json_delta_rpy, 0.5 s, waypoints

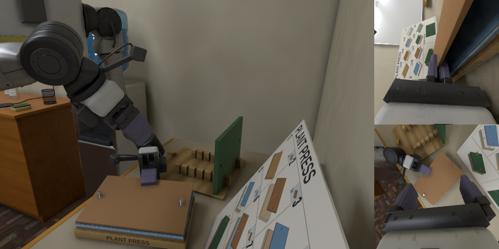R 560 45 245, -3 62 -78, 100 2 -2, 94. L 502 119 58, 82 -55 -14, -9 11 -99, 4. Base. Camera 959 -150 392, -72 62 -32, 65 76 0

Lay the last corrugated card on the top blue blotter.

{"right": {"position": {"x": 0.0, "y": -0.1, "z": -0.1}}, "left": {"position": {"x": 0.1, "y": -0.2, "z": -0.2}, "grip": 0.16}}
